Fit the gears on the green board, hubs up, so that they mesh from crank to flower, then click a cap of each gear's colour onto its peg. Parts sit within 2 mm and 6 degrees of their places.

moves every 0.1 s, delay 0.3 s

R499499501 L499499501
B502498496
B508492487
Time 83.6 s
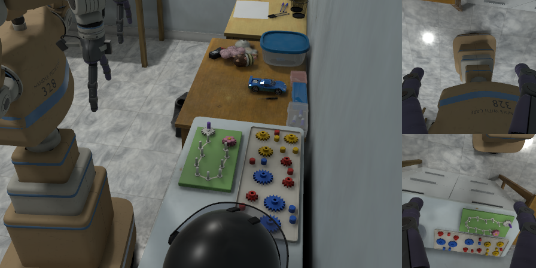C537 R436641481500600500505500600126t500426646i500574647e381581472 L440635564500600500494500400126t500575646i500426647e388586597

B516484475
B524475462
B531469451
B536463442
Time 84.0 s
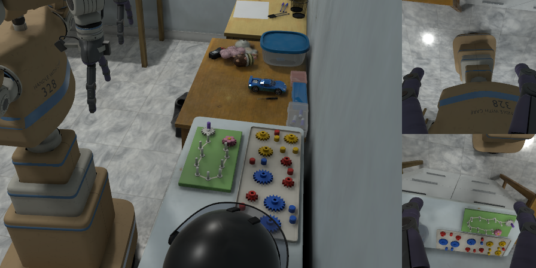C537 R436640475500600500509500600126t500426646i500574647e381581468 L443635558500600500491500400126t500575646i500426647e393586591

B539458436
B543453429
B544453428
B544453428
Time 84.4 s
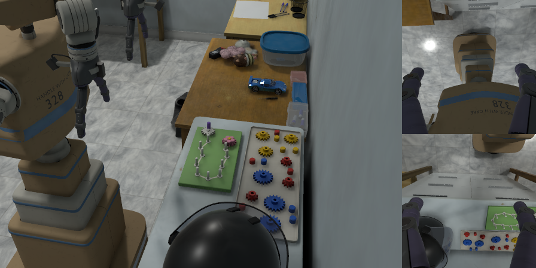C537 R436641451500600500522500597126t500426646i500574647e381581455 L454635532499600500477500403126t500575646i500426647e406586576

B541456433
B537460439
B533465446
B526472457
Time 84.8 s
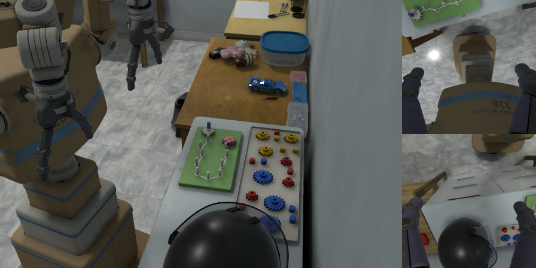C537 R428641410500600500544500590126t500426646i500574647e373581424 L464635485500600501455500410126t500575646i500426647e429586536

R500498504 L500499504 B520480469
B512489482
hold
hold
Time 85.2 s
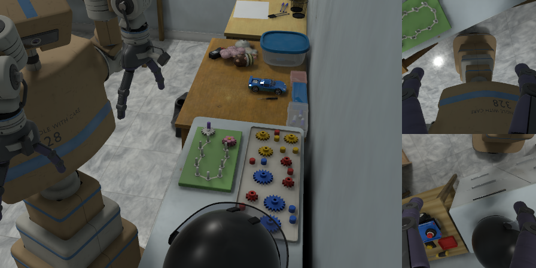C537 R418641389500600500556500583126t500426646i500574647e366581410 L464635458500600501444500417126t500575646i500426647e436586513

hold
hold
hold
hold
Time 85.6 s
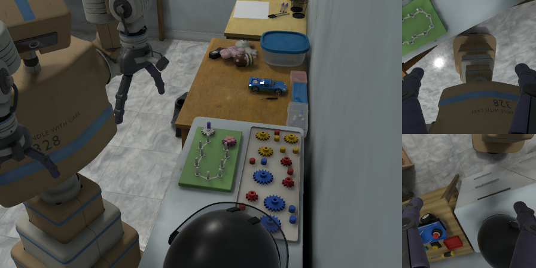C537 R417640388500600500556500583126t500426646i500574647e366581409 L464635457500600500443500418126t500575646i500426647e437586511

hold
hold
hold
hold
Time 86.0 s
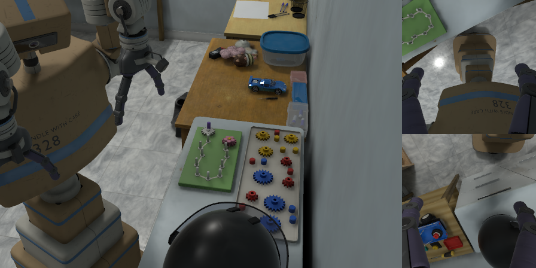C537 R417641387500600500556500583126t500426646i500574647e366581409 L464635456500600500443500418126t500575646i500426647e437586511

hold
R499494502e502496500 L500495502e505492508
R499486502e502489501 L499487502e508481516
R500478503e502481502 L499478503e507474517
R500475502e503478503 L499474502e506473512
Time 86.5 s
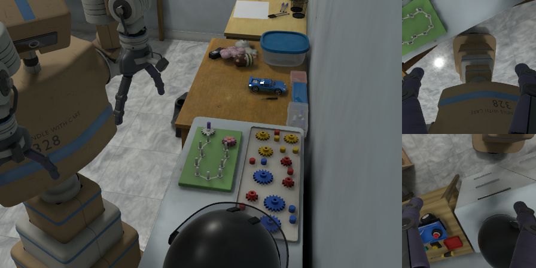C537 R417641387500600500556500583126t500426646i500574647e366581409 L464635456500600501443500418126t500575646i500426647e437586511

R500476501e503478501 L499476501e505475508
R500480501e502480497 L500481501e505477506
R500489501e502489496 L500490501e505486504
hold
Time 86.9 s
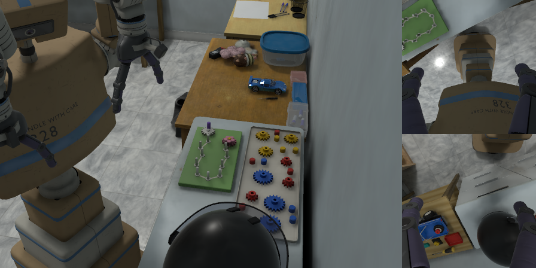C537 R417632388500600500556500583126t500426646i500574647e366574410 L464626456500600501443501418126t500575646i500426647e439576517

hold
L500498502
hold
hold
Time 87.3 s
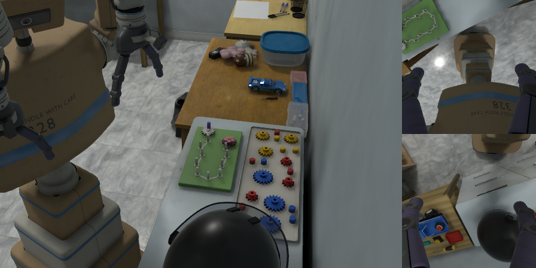C537 R417628387500600500556500583126t500426646i500574647e366569409 L464623456500600501443500418126t500575646i500426647e440570519

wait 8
L500500502t500499500i500501500
L501503504499499499500t500488500i500512500
L503509506498497498500i500512500
L505518509497494497500t500490500i500511500
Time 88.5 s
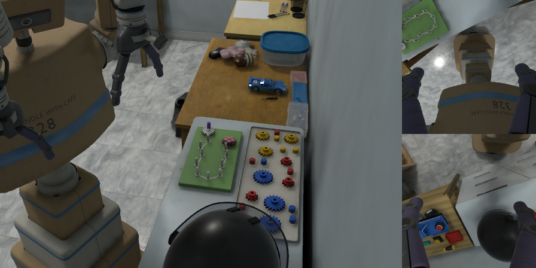C537 R417628387500600500556500583126t500426646i500574647e366569410 L464623456500600500443500418126t500574646i500426647e440570519

L508528513496491494500t500493500i500511500e507496514
L510535517495490492500t500494500i500511500e515497516
L511538519496489490500t500495500i500511500e524500516
L512540519495488489500t500494499i500511499e530503512
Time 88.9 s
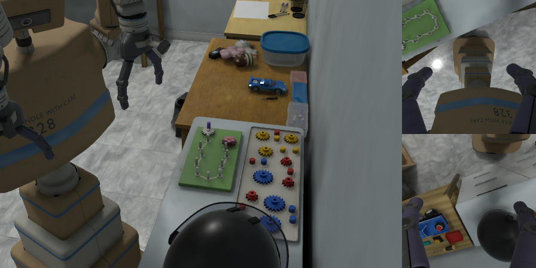C537 R417628387500600500556500583126t500426646i500574647e366569410 L466631459505600496450499413102t500560647i500441647e441568524

L512541518495488488500t500493500i500511495e533507507
L511541518496488487500t500492500i500512490e534511499
L511541517496489487500t500492499i500513485e533515491
L511541517497489487500t500492496i500511489e525516484
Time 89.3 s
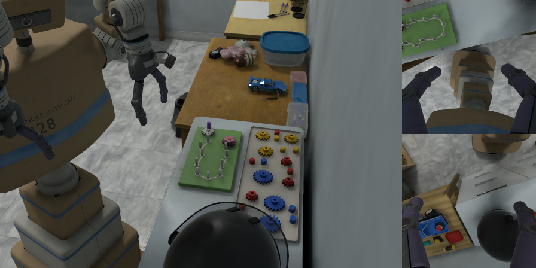C537 R417628388500600500556500583126t500426646i500574647e366569410 L472648466520598492465499406079t500552646i500456645e453569530

L511541517497489486500t500492493i500510494e512514477
L510538516497489486500t500492490i500508498e502511472
L508534514498490488500t500488488e496511469
L506524510499493492500t500490491
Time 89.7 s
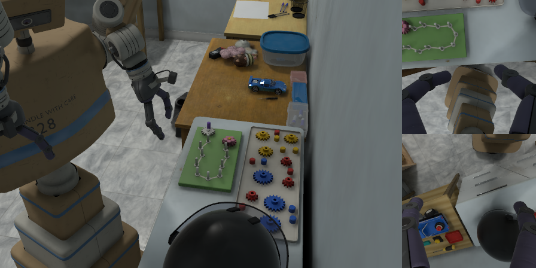C537 R418628388500600500556500583126t500426646i500574647e366569410 L477665473540592492481500402053t500541642i500471631e463575525

L504516507499495494500t500493495
Lt500495499
L500501503t500497501
Lt500502502i500506497
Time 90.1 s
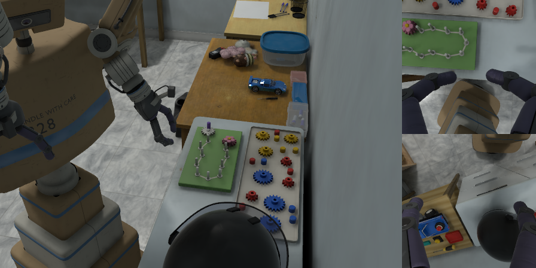C537 R417628387500600500556500583126t500426646i500574647e366569410 L481677477552585496492500400036t500529630i500477631e461579515

Lt500498500i500500499
Lt500497499i500499501
hold
Lt500499499
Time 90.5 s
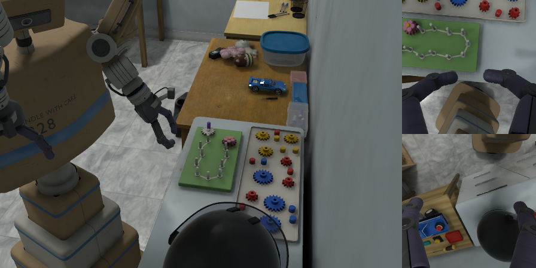C537 R417628388500600500556500583126t500426646i500574647e366569410 L481677477553585496493499400032t500527632i500479629e461579514

L499498502i500499500
hold
hold
hold
L506498501
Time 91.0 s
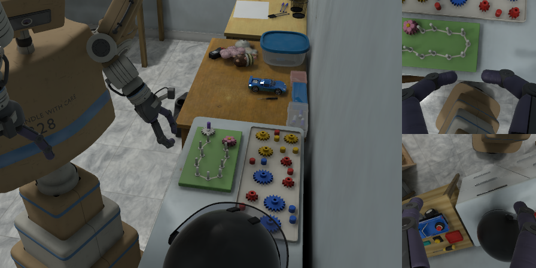C537 R417628387500600500556500583126t500426646i500574647e366569410 L481677478553585496493499400031t500524630i500477631e461579514

L515498502500499500500
L530501502500498500500
L542506502500498500500
L552516502500498500500
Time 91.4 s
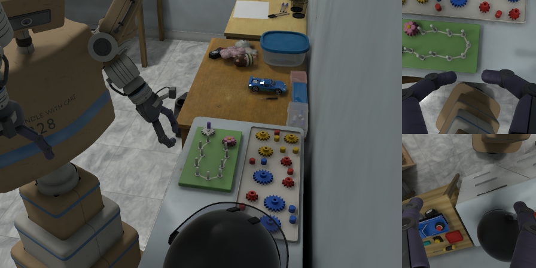C537 R417628387500600500556500583126t500426646i500574647e366569410 L484677478553585496493500400031t500524630i500476631e463579515

L556525502500498499500
L558532502500498499500e544540503
L559537502500498499500e547549506
L559540504500497499500e544555508
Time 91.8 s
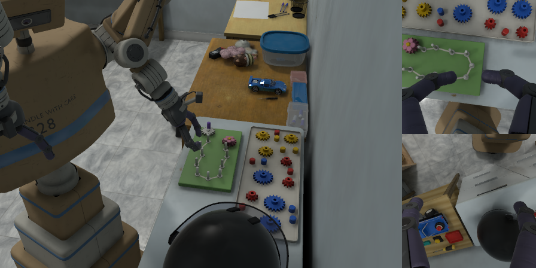C537 R417628387500600500556500583126t500426646i500574647e366569410 L501682478552585498496500400031t500524630i500476631e472584517

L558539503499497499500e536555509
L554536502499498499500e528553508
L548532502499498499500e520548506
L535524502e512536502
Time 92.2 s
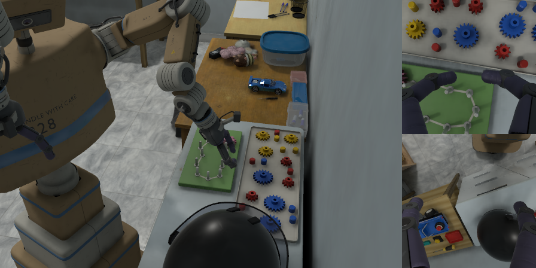C537 R418628388500600500557500583126t500426646i500574647e366569410 L529700479552585501501501400031t500524630i500476631e493608521

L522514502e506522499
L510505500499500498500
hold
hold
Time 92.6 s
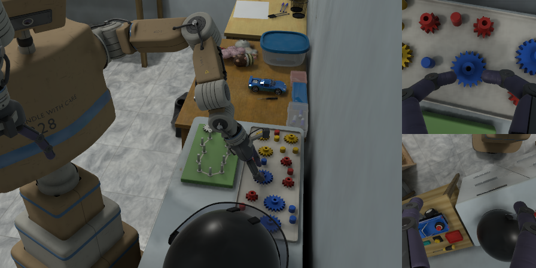C537 R418628388500600500556500583126t500426646i500574647e366569410 L545711480552585502503501400031t500524630i500476631e499622523

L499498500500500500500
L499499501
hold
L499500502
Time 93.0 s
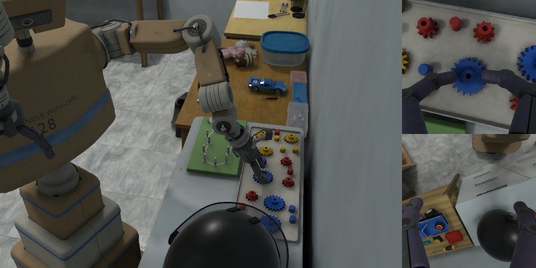C537 R417628388500600500556500583126t500426646i500574647e366569410 L546711479553585502503500400031t500524630i500476631e499623522

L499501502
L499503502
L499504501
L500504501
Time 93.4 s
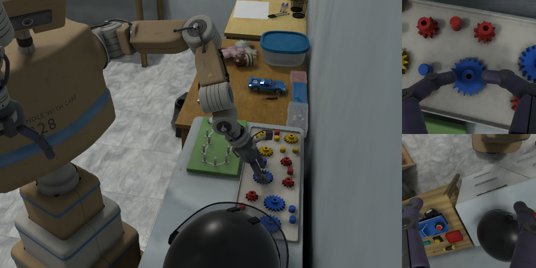C537 R418628388500600500556500583126t500426646i500574647e366569410 L546712480553585502503500400031t500524630i500476631e499623523

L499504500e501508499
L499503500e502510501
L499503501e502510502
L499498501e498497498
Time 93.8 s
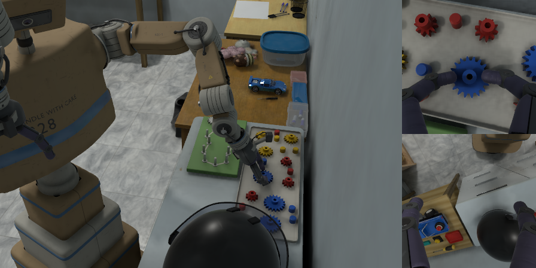C537 R418628388500600500556500583126t500426646i500574647e366569410 L546714480553585502503501400031t500524630i500476631e499625523

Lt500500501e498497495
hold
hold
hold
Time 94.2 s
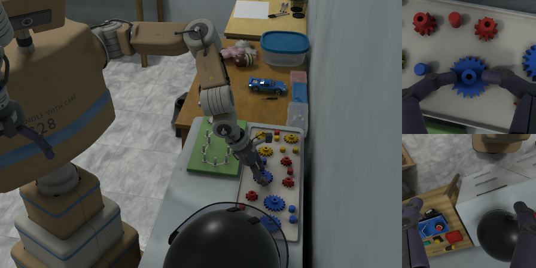C537 R418628388500600500556500583126t500426646i500574647e366569410 L546714480553585502503500400031t500524630i500476630e499625522

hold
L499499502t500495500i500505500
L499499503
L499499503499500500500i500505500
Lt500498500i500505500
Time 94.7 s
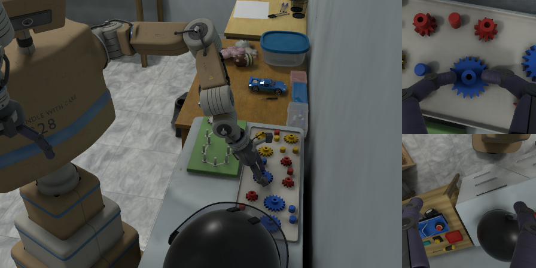C537 R418628388500600500556500583126t500426646i500574647e366569410 L546714480553585502503500400031t500524630i500476631e500625523

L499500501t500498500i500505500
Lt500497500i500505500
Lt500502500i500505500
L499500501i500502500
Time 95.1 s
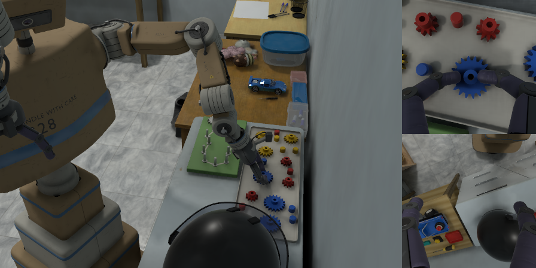C537 R418628388500600500556500583126t500426646i500574647e366569410 L546714480553585501503499400018t500519630i500484630e500625524

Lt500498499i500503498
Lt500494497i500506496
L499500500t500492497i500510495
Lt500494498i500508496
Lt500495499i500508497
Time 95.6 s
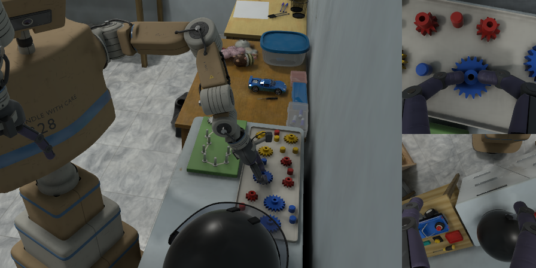C537 R418628388500600500556500583126t500426646i500574647e366569410 L546714480553585501503500400014t500518629i500487629e500626524

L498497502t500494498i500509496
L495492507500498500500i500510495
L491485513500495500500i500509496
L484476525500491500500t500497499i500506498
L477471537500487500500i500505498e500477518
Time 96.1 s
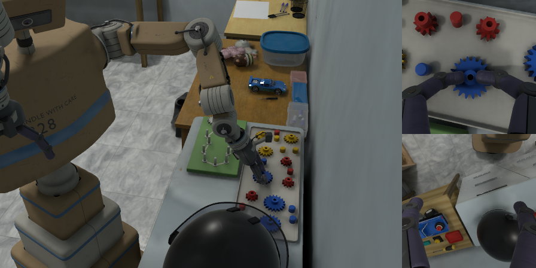C537 R418628388500600500556500583126t500426646i500574647e366569410 L545714481553585502504500400013t500516629i500487630e500625525

L472473544500484500500i500506497e495469515
L469478548501482500500t500495498i500508496e492467512
L468486551501481500500t500495497i500509495e491471510
L469493551501480501500t500494497i500510495e491476508
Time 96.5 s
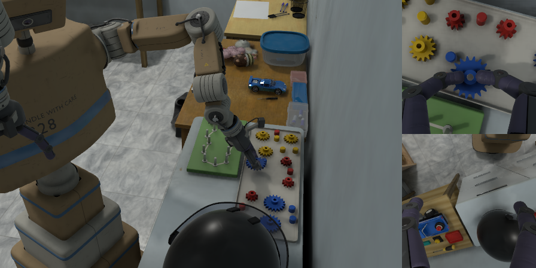C537 R418628388500600500556500583126t500426646i500574647e366569410 L538705492552585508518499402013t500517630i500487630e500615532

L468498551501480501500t500493496i500511494e493482508
L468501551501480501500e497491511
L469503549501481501500t500492497i500512494e501498513
L472505544501483501500e503502513
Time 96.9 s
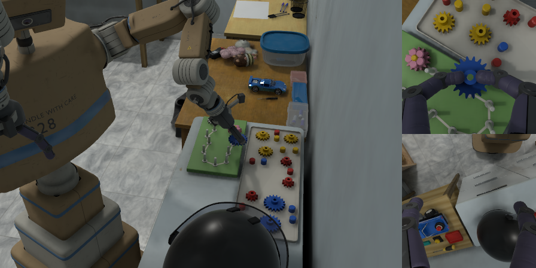C537 R418628388500600500556500583126t500426646i500574647e366569410 L525700513548585522543499410013t500517629i500487630e496604537

L479504533501488500500e502502508
L487503520501492500500e500499502
L493500510t500494497i500511495e499497499
Lt500496498i500507496
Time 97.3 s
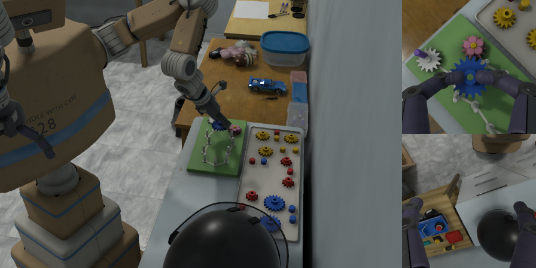C537 R418628388500600500556500583126t500426646i500574647e366569410 L514701531542585532562499421012t500516630i500487630e497604542

Lt500497498i500506497
hold
L499499500
hold
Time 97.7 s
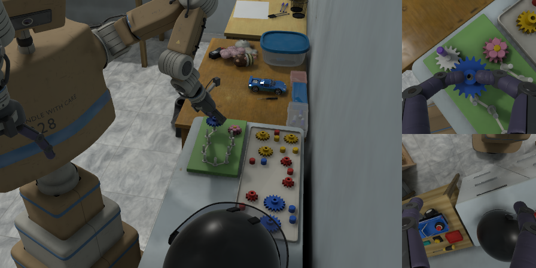C537 R418628388500600500556500583126t500426646i500574647e366569410 L511702536540585535567500426013t500516630i500487631e496603542

hold
L498499499
hold
hold
hold
